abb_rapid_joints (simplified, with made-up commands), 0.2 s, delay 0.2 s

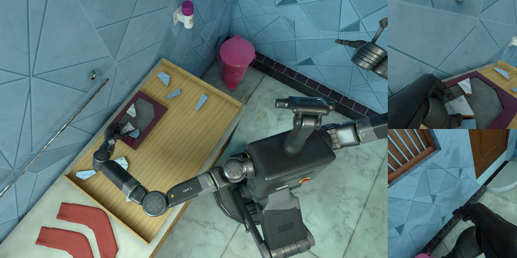R joints 32 135 27 121 -78 97 -15, 383 -376 367, 80 -5 -59, -28 -92 -29, 96, tips 15 -12 123, 21 106 124, 4 106 125, -13 107 122, -28 104 102. L joints 112 99 -99 66 142 -59 -14, 444 634 73, 30 -65 -70, -93 -36 -7, 17, tips 15 -23 124, 15 -66 125, 7 -45 63, -10 -43 56, -22 -42 51. Torso joints 142. Base. Camera -20 391 1103, 33 -8 -94, -30 -95 -3
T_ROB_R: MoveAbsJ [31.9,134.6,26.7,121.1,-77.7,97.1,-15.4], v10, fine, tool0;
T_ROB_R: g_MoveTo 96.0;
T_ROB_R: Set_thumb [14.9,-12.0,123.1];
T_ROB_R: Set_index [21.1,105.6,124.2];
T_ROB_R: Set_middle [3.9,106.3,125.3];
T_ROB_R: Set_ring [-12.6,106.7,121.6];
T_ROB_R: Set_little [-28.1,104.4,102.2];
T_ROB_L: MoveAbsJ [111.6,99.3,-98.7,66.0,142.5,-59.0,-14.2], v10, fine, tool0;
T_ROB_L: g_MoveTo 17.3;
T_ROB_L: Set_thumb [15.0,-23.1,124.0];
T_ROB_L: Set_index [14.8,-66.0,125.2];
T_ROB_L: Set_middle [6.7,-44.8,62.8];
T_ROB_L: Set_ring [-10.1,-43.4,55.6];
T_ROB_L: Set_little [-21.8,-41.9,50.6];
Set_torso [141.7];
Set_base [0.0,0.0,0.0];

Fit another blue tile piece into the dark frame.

T_ROB_L: MoveAbsJ [108.5,89.3,-99.2,59.4,141.0,-51.3,-13.3], v200, fine, tool0;
T_ROB_L: g_MoveTo 2.2;
T_ROB_L: Set_thumb [16.1,-37.6,120.4];
T_ROB_L: Set_index [16.8,-52.7,121.6];
T_ROB_L: Set_middle [6.6,-44.6,63.5];
T_ROB_L: Set_ring [-10.4,-42.8,55.8];
T_ROB_L: Set_little [-21.1,-41.1,51.3];
Set_base [-0.1,0.1,0.0];
